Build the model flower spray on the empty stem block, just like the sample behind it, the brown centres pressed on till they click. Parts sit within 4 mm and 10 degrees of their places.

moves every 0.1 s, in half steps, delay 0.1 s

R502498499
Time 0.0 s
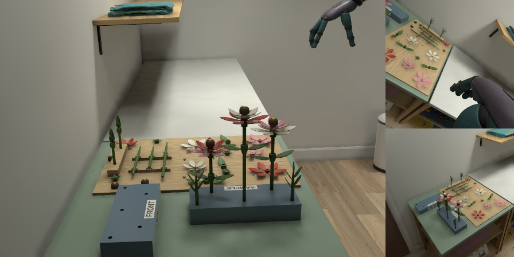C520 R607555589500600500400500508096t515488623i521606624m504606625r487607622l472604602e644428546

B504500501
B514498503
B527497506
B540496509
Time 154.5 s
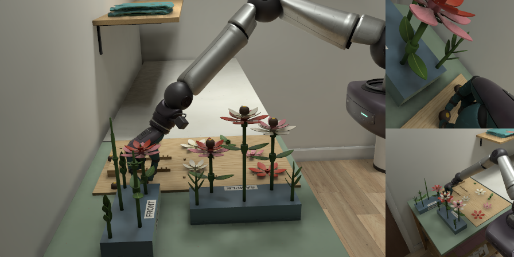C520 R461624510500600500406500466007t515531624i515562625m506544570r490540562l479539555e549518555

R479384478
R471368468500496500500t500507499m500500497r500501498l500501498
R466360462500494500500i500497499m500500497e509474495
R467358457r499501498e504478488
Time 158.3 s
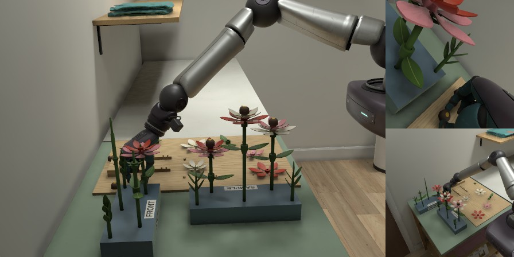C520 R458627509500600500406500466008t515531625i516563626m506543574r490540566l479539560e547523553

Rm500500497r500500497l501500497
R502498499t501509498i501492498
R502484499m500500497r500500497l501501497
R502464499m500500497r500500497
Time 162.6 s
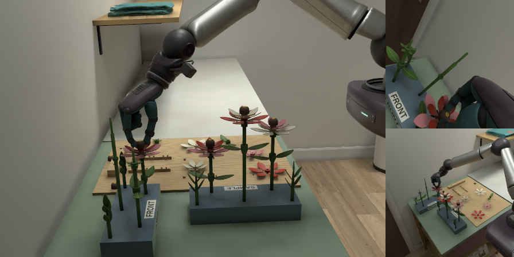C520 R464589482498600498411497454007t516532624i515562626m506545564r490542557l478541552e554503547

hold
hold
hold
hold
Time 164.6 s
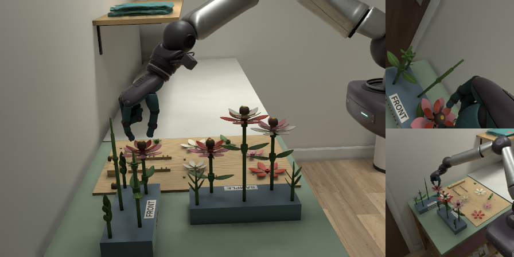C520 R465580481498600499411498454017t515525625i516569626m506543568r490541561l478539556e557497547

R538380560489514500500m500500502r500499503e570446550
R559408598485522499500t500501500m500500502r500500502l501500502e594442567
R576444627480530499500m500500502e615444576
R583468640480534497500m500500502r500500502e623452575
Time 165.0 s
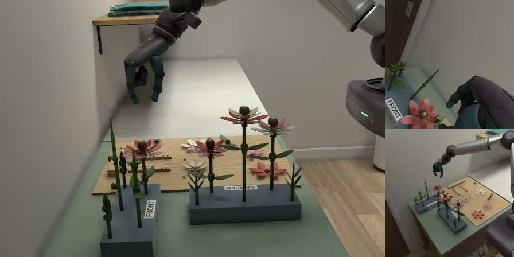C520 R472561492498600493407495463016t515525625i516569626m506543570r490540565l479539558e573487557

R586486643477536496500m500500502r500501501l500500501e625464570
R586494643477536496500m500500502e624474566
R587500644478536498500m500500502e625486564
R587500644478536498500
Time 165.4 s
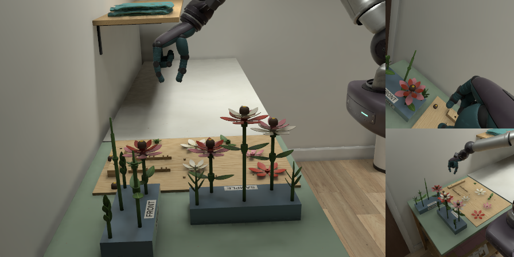C520 R486558517496598480401493484015t515526625i516569626m506543573r490540566l479539559e595481569

R587500644478536498500m500501501
R587500644478534498500
R587502644478534498500
R589508644478536498500
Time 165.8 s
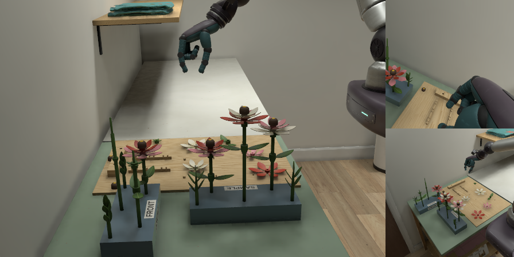C520 R501558541492595468400493506016t515526625i516569626m506544574r490540566l479539559e617483578

R588522640478536498500e616542539
R585540633480534497500
R573570620480530499500
R564600602484524498500
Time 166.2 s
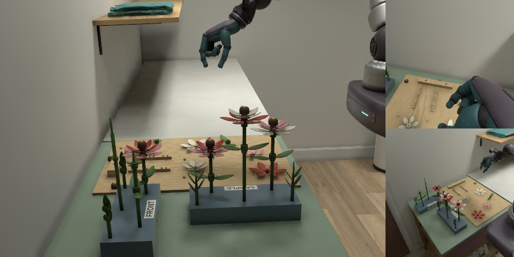C520 R515563565485590459404497528016t515526625i516569626m506544574r490540566l479539559e635491585

R547628574489518498500
R531646548493512498500
R516656526
R509660512500504500500
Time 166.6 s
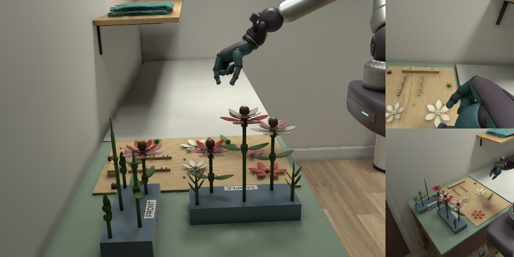C520 R522584578481587454408500538016t515526625i516569626m506544574r490540566l479539559e637503593

R504656505
R505646502
R504618500
R504586500
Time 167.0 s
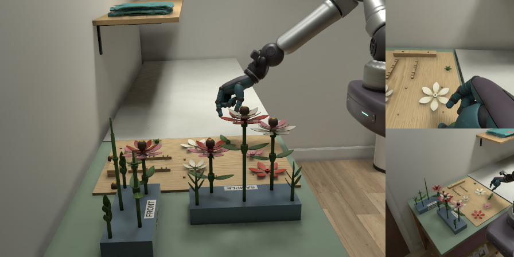C520 R523611579480586454408500539016t515526625i516569626m506544574r490540566l479539559e630517601

R502548499
hold
hold
hold
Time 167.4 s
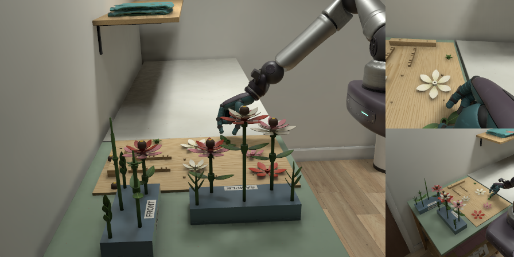C520 R523620579480587454408500539016t515526625i516569626m506544574r490540566l479539559e628521602

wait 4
R499498498
hold
hold
R501514497
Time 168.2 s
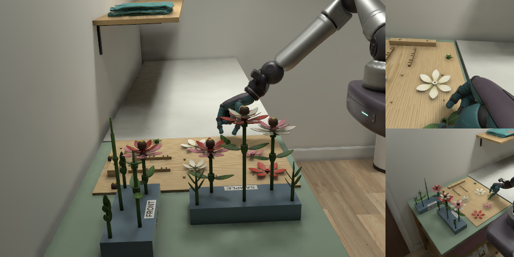C520 R523620579480587454408500539016t515526625i516569626m506544574r490540566l479539559e628521602

R501530497499502498500
R500542496
R499538498
R501526497
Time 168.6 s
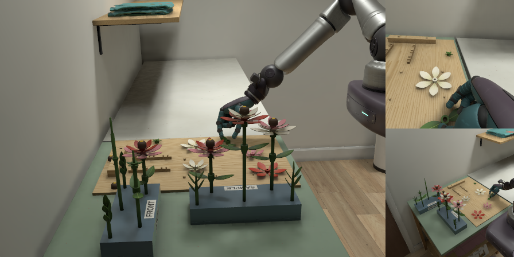C520 R523625579480587454408501540016t515526625i516569626m506544574r490540566l479539559e625524603

hold
hold
hold
Rt500506500i500493500
Ri500488500
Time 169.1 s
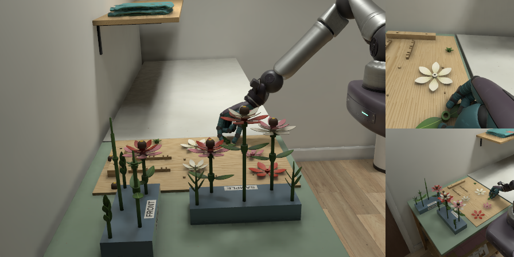C520 R523627579481587454408501540016t515526625i516568626m506544574r490540566l479539559e625525603

Rt500506500i500493500
Rt500506499i501494499
Rt500502499i501496499
Rt500505498i501492498m500500499r500500499l500500499
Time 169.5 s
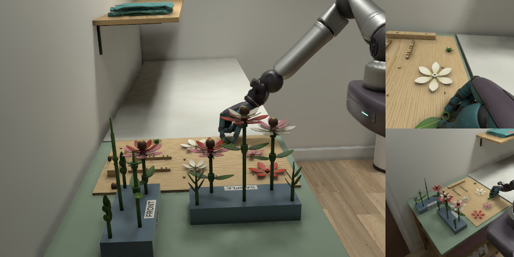C520 R523627579481587454408501540005t515532625i516560626m506544574r490540566l479539559e625525603

R499496498t500507498i501490497m500500497r500500497l500500497
R499482498l501500497
R499464496m500500497r500500497
R486438492t501508498i501493498m500500497r500500497l501501498
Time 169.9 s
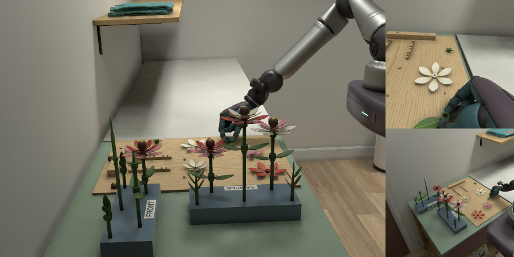C520 R523626579480587454408501540005t515531624i516557625m506544571r490540563l479539557e625523603

R471416485500502500500m500500497l500500498
R446396476m500500497r500500497l500500498
R427386466500504500500m500500497r500500497l500500498
R414382460500504500500
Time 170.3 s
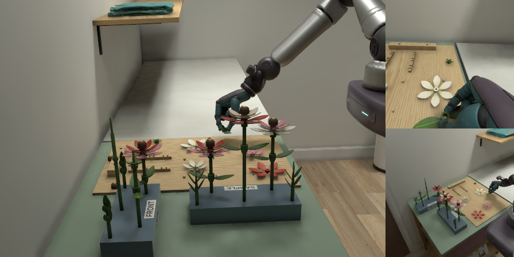C520 R517612577480587454409501541005t515531624i516558626m506544568r491540560l479540554e619509597

R412382459500506500500m500500497r499501498e435410441
R412382459l500501499e443422440
R412380459500506500500
R410380455
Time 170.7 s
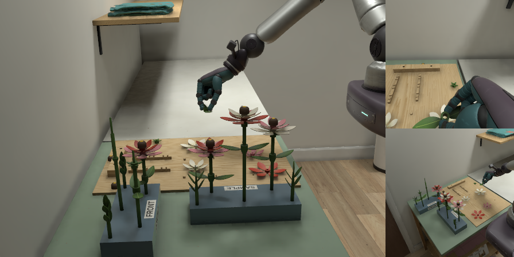C520 R502591570479587455410501544005t515531624i516558626m507544565r490541558l478541553e609494587

R411384451500506500500
R413392439499508503500
R416400425501508502500
R420412408501510502500
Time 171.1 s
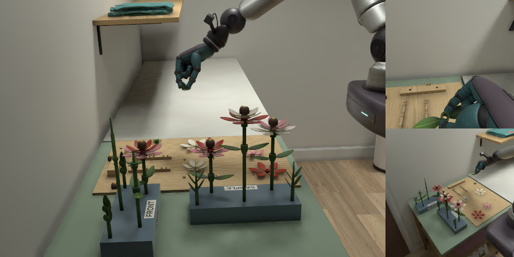C520 R486572561477586455412501547005t515531624i516558626m507544565r490541558l478541552e599483573

R423424393500510500500
R430442379500512500500e435454381
R437458368500512500500e440462375
R447474360501514502500e442470366
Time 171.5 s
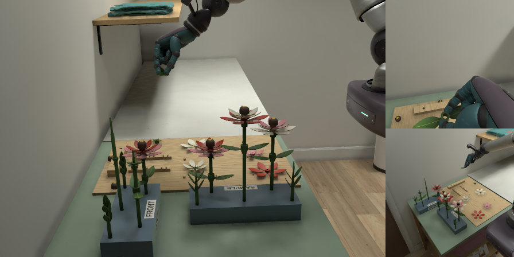C520 R472560543475587457415501553005t515531624i516558626m507544565r490541558l478541552e588475553

R453484355501514502500
R458492351501514502500
R460494350500514500500
R460498350500514500500
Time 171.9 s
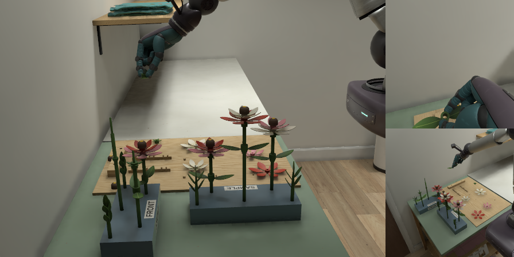C520 R464558518471586459420501559005t515531624i516558626m507544565r490541558l478541552e579472530

R460498350500514500500
R460498350500514500500e459528393
R460498350501512502500e459534402
R461498359501512502500e460540412
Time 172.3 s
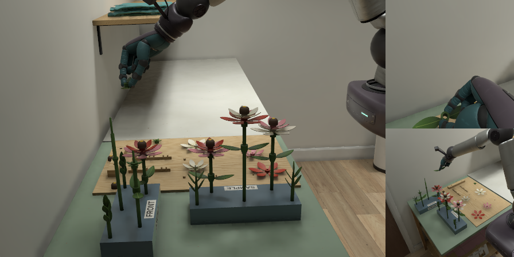C520 R456557492468587462425501566005t515531624i516558626m507544565r490541558l478541552e573476511

R466502372501512502500
R474512405
R486522441500506500500
R495520476
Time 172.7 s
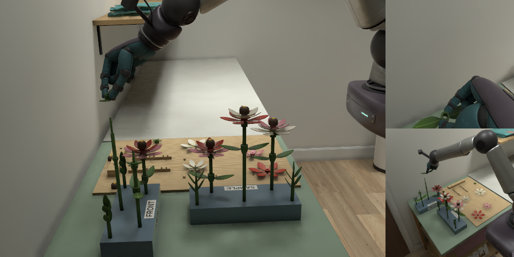C520 R450559471465587464429500570005t516531624i516558626m507544565r490541558l478541552e567483499

hold
R502502499
hold
hold
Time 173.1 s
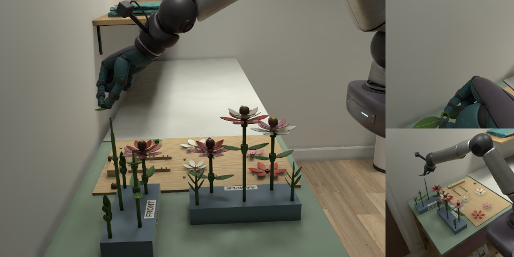C520 R450561469465587465430501571005t516531624i516558626m507544565r490541558l478541552e566484498

hold
hold
R504498505
R505498507
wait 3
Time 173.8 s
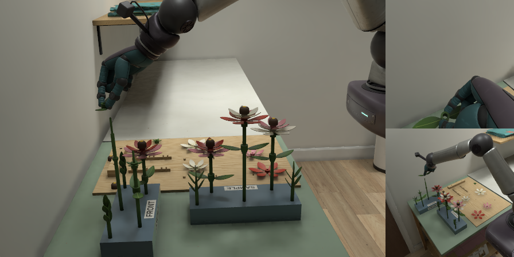C520 R450561470465587464430501571005t516531624i516558626m507544565r490541558l478541552e567483498

hold
R503500501
R505500496500496500500
R508502493502494499500
R510502492502494499500
R510504492503494501500
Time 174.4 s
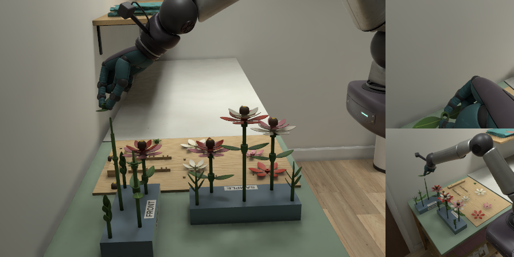C520 R450561469466587464428500569005t516531624i516558626m507544565r490541558l478541552e567483498

R512504491503494501500
R510504492503494501500
R510502492502494499500
R509504495502494499500
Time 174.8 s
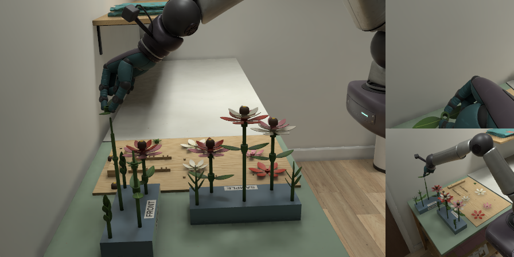C520 R452563467467587465426499567005t516531624i516558626m507544565r490541558l478541552e567483497

R507508495
R504510499
R503512501
R503512503
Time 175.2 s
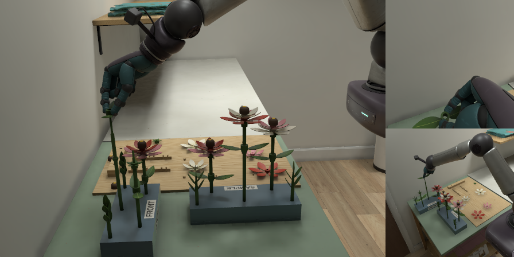C520 R453564466468588464424499565005t516531624i516558626m507544565r490541558l478541552e567483497

R503512503
R503512501
R503512501
R503514501
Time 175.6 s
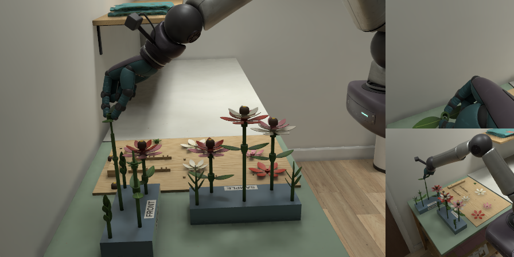C520 R453566466468588464424499565005t516531624i516558626m507544565r490541558l478541552e567484496

R503512501
R503512501
R503512501
R503512503
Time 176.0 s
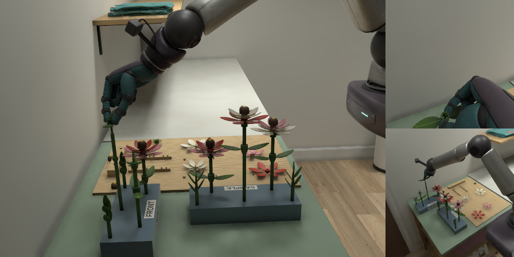C520 R453569466468588464424499565005t516531624i516558626m507544565r490541558l478541552e566485495

R503512503
R501512504
R501512502
R503512501
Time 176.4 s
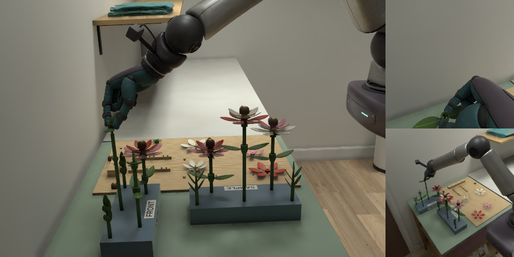C520 R453572466468588464424499565005t516531624i516558626m507544565r490541558l478541552e565486494

R503512501
R503512501
R503512501
R503508501
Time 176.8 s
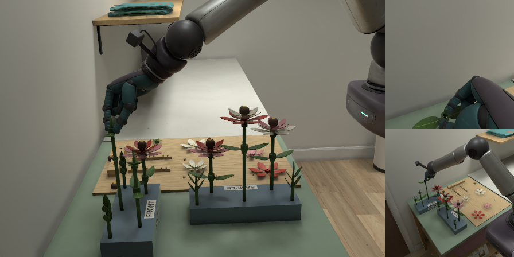C520 R453574466468588464424499565005t516531624i516558626m507544565r490541558l478541552e565487493

R503504501
hold
hold
hold
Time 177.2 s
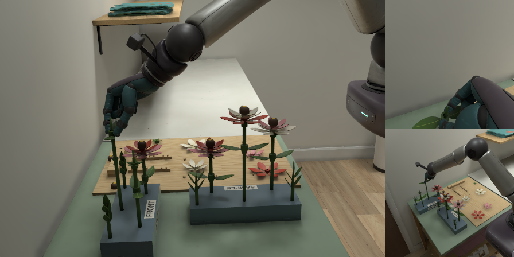C520 R453575466468588464424499565005t516531624i516558626m507544565r490541558l478541552e565487493

R504516500
R506534498
R509550495
R508554493e488524475
R509546495e490522478
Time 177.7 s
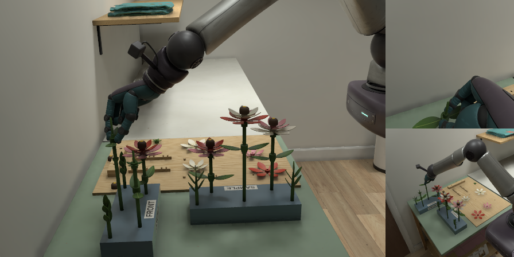C520 R453581465468588464424499565005t516531624i516558626m507544565r490541558l478541552e564490489

R506538498e490520485
R503520501
hold
hold
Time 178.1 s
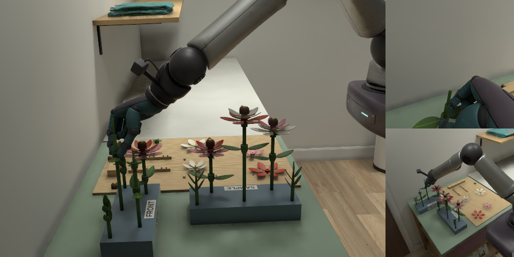C520 R454587464468588464424499565005t516531624i516558626m507544565r490541558l478541552e562492487

hold
Rt501504499i501497499r500501500
Rt500501500i500499500r500500499
Rt500498500i500502500r500499500
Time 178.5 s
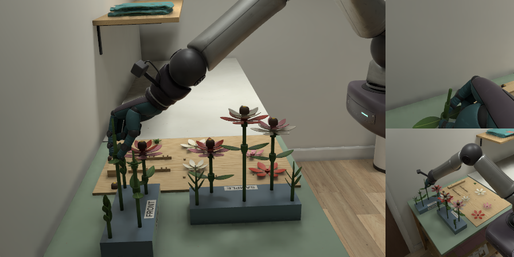C520 R454587464468588464424499565005t516531624i516558626m507544565r490542558l478541552e562492487

R503496503t499496500i499504500r500499500
R505488507t500489499i499513499m500500502r500500502l500500502
R511478511t499481499i499523499m500501504r500500502
R519454521t500486500i500518500m500500504r500501504l501497503
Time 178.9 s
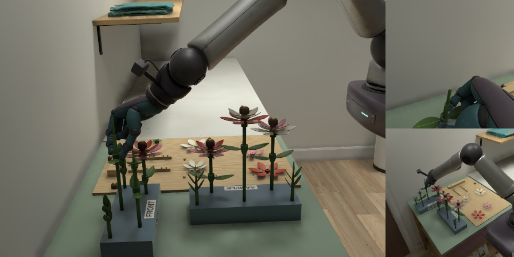C520 R454586465468588464424499565022t515521624i515570625m507544566r490541559l478541554e563491488

R531438535500502500500i500510500m500500506r500500504l501498503
R551444566500510496500m500499505l501499503
R569470596503520490500m500499505r500500502l500500502
R581500617506526487500r500500502l500500502
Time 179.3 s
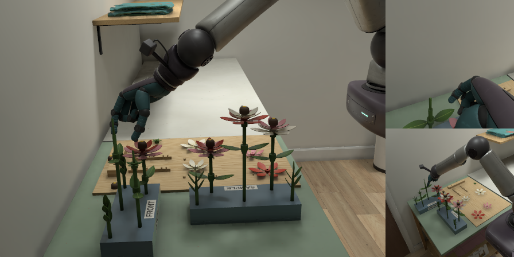C520 R462578474468589466428500569035t515513624i515580625m507544573r490541563l479539557e570482493

R586518624505530485500r500500502l500500502
R586526625505532485500t500501500r500500502e529472521
R585530628507534485500e522476524
R580534632507534485500r500499501
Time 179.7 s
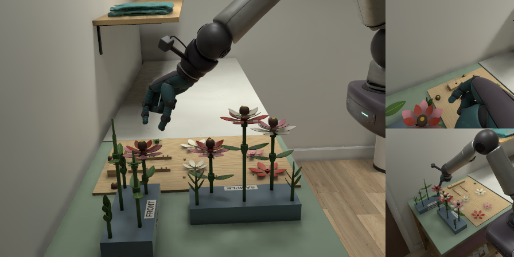C520 R476582496470592475442503581034t515513624i515580625m507543574r490541565l478539559e576476496

R576538632507534485500
R568542634507534485500
R560548635506534483500
R550554637506534483500
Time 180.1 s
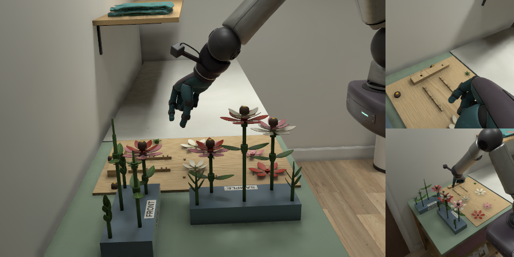C520 R488589519475596484460504591034t515513624i515580625m507543574r490540566l479539559e576475499

R542560638506536483500
R531564638507536485500e443538535
R525566638507536485500
R518570637505534485500
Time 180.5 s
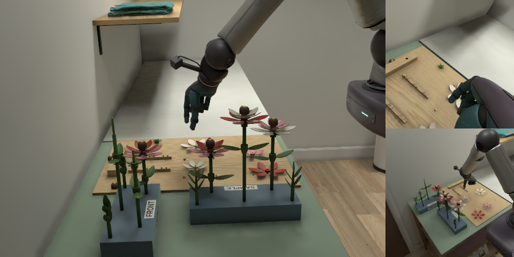C520 R494600543482598493481504598034t515513624i515580625m507543574r490540566l479539559e567481505

R513572636505534485500
R511570631505532485500
R511566620506530487500
R510558588505522490500
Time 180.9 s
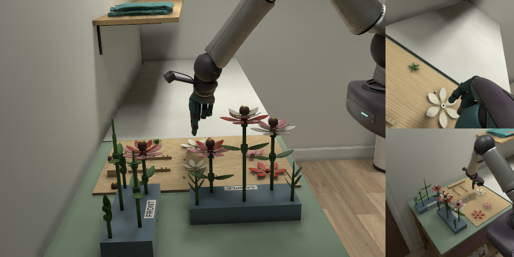C520 R496613566490599498500502600034t515513624i515580625m507543574r490540566l479539559e555493514

R506550555504514494500
R504532526e479532517
hold
hold
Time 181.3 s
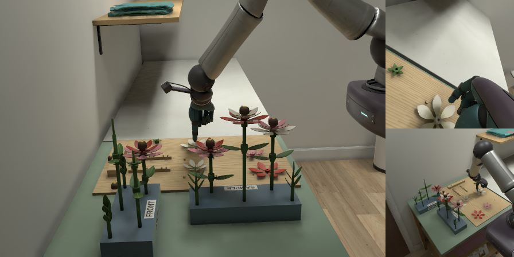C520 R497619573493600501507500600034t515513624i515580625m507543574r490540566l479539559e550499518

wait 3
R502500499
R501500497
hold
hold
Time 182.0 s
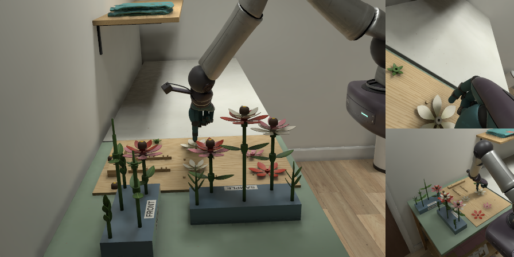C520 R497620573493600501506500600034t515513624i515580625m507543574r490540566l479539559e550499518

hold
R502514499
R502530499
R502540499
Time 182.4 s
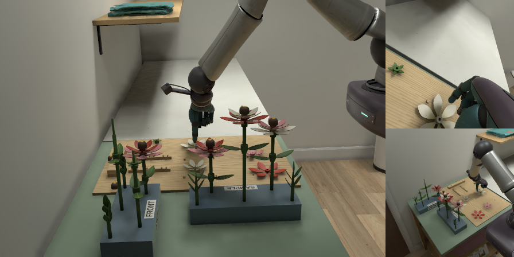C520 R497622573493600501506500600034t515513624i515580625m507543574r490540566l479539559e549501517

R502538499
R502524499
R502512499
hold
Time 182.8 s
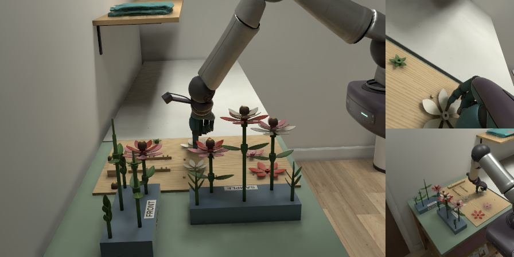C520 R497627573493600501506500600034t515513624i515580625m507543574r490540566l479539559e547505516

hold
hold
Rt500512500i500488500
hold
Rt500511500i500488500
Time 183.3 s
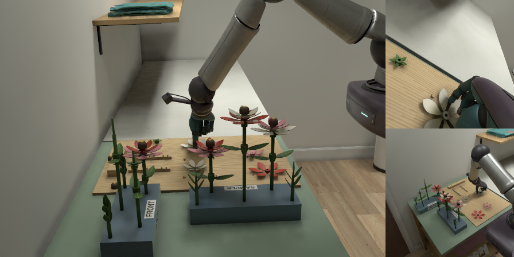C520 R497627573493600501506500600026t515518625i515575626m507543574r490540566l479539559e547505516

Rt500511500i501488500
Rt499510500i500494500
Rt500505500i501492500
Rt500507499
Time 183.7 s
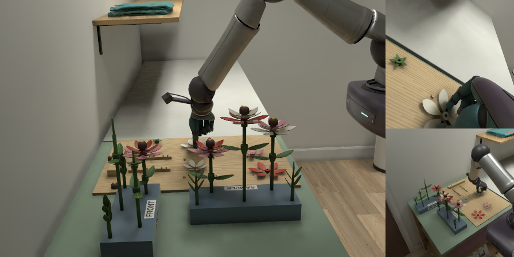C520 R497627573493600501506500600014t515526626i515568627m507543574r490540566l479539559e547505516

Rt501508498i501489498m500500499r500500499
R503492501t501509498i501489497m500500497r500501498l500501498
R502476499r500500497l501500497
R502448499t501510498m500500497r500500497l501500497
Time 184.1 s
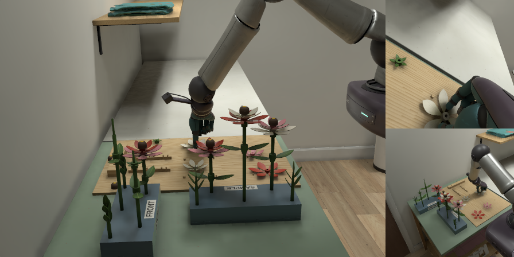C520 R497626573493600501506500600014t515526626i515566627m507543572r490540564l478539558e547504516

R500416500m500500497r500500497l500500498
R502388499
R501364497e565412514
R501350497500498500500e574410515
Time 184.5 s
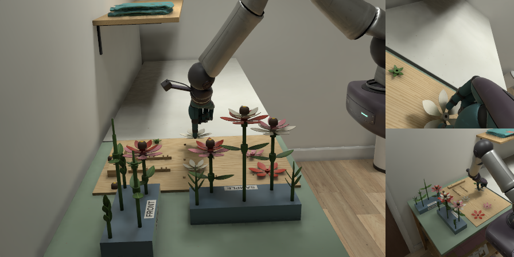C520 R497612572493600501506500600015t515526626i515566627m507544569r490540561l478540556e555492517

R501344497e578416513
R501344497e578426509
R500344496500498500500e578436507
R500344494
